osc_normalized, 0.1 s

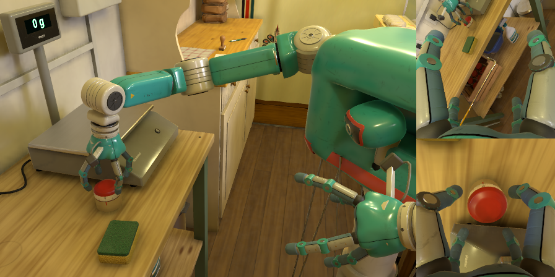R 587 -353 965, 9 -2 -100, 18 -98 4, 81, tips 0 -48 123, 47 0 123, 0 47 123, -47 0 123. L 382 96 1094, 28 -83 -47, -95 -32 0, 126, tips 0 73 123, 73 0 123, 0 -73 123, -73 0 123. Camera 733 361 1473, -44 -75 -50, -86 51 0

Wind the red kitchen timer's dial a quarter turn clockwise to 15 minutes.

[0.001, -0.003, -0.035, 0.008, 0.025, 0.002, -0.25, 0.000, -0.006, 0.000, 0.006, 0.000, 0.000, 0.000, 0.006, 0.000, -0.006, 0.000, 0.000, 0.003, 0.000, -0.001, 0.000, 0.000, 0.000, -1.00, 0.000, 0.000, 0.000, 0.000, 0.000, 0.000, 0.000, 0.000, 0.000, 0.000, 0.000, 0.000]
